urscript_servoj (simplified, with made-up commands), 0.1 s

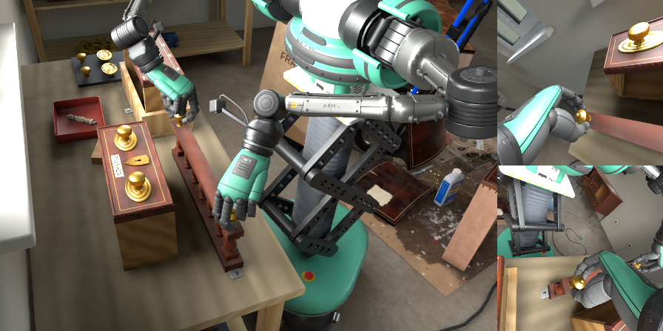R joints 108 36 -107 91 135 -73 -85, 444 -61 139, 1 -1 -100, -62 78 -2, 21, tips 15 28 124, 24 64 125, 6 64 125, -10 40 61, -21 40 55. L joints 124 65 -123 120 58 -74 89, 508 283 138, -1 0 -100, -88 -48 1, 21, tips 16 -29 124, 24 -65 125, 5 -65 125, -10 -41 60, -21 -40 55. Torso joints 236. Camera 838 774 773, -45 -61 -65, -83 55 6
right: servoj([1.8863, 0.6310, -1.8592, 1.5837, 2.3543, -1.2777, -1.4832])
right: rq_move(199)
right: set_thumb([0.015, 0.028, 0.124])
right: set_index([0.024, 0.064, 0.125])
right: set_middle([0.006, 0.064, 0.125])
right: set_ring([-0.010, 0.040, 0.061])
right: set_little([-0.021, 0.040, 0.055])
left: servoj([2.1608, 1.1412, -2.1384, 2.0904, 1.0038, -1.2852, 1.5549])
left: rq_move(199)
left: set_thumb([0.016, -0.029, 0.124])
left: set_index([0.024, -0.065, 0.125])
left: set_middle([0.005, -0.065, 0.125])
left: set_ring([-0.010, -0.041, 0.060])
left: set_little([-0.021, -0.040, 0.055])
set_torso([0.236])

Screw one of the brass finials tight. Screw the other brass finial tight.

right: servoj([1.9801, 0.7840, -1.9543, 1.8024, 2.2701, -0.9362, -1.0399])
right: rq_move(238)
right: set_thumb([0.017, 0.049, 0.118])
right: set_index([0.023, 0.056, 0.123])
right: set_middle([0.006, 0.053, 0.121])
right: set_ring([-0.010, 0.040, 0.059])
right: set_little([-0.021, 0.040, 0.054])
left: servoj([2.2022, 1.2970, -2.1732, 2.0959, 1.0895, -0.9749, 0.9883])
left: rq_move(239)
left: set_thumb([0.016, -0.047, 0.118])
left: set_index([0.023, -0.055, 0.122])
left: set_middle([0.005, -0.053, 0.121])
left: set_ring([-0.010, -0.041, 0.058])
left: set_little([-0.021, -0.040, 0.054])
